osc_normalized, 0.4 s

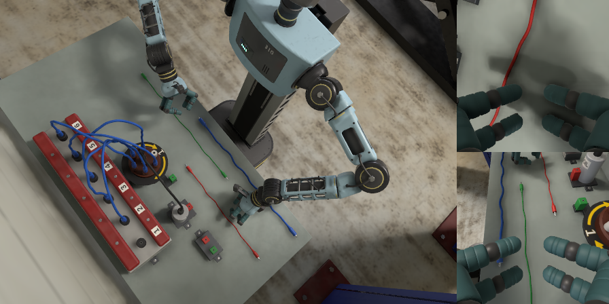R 361 -44 151, 6 71 -70, 99 -10 -1, 20, tips 18 -18 109, 19 18 109, -19 18 109, -19 -19 109. L 400 334 5, 40 -14 -90, -87 -37 -33, 20, tips 19 18 109, 19 -18 109, -19 -18 109, -19 18 109. Base. Camera 721 334 1263, -33 -14 -93, -76 63 17

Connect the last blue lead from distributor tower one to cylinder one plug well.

[-0.253, 0.120, -0.179, -0.445, 0.042, -0.037, 0.63, 0.000, 0.000, 0.000, 0.000, 0.000, 0.000, 0.000, 0.000, 0.000, 0.000, 0.000, 0.000, -0.220, 0.399, 0.103, 0.226, 0.223, -0.183, 0.64, 0.000, 0.000, 0.000, 0.000, 0.000, 0.000, 0.000, 0.000, 0.000, 0.000, -0.013, -0.011, 0.000, 0.000, 0.000]
